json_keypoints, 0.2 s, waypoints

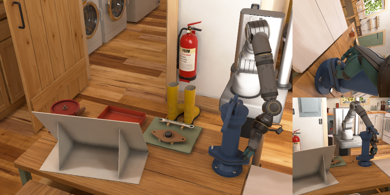R 510 88 78, 5 -39 -92, 100 1 5, 11, tips 14 23 90, 14 56 91, 6 36 59. Base. Camera 1649 198 1035, -77 -36 -53, -41 91 -2
{"arm": {"points": [504.3, 135.2, 188.7, 495.0, 88.1, 77.7, 525.9, 88.5, 79.2], "thumb": [14.4, 22.6, 90.4], "index": [14.4, 56.0, 91.1], "middle": [5.7, 36.1, 58.5]}, "base": [0.0, 0.0, 0.000]}

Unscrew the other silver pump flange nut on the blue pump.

{"arm": {"points": [526.5, 133.1, 187.2, 491.9, 100.1, 76.0, 516.4, 81.1, 78.4], "thumb": [14.5, 22.1, 90.3], "index": [14.2, 56.4, 90.9], "middle": [4.7, 36.7, 62.1]}, "base": [0.1, 0.0, 0.000]}
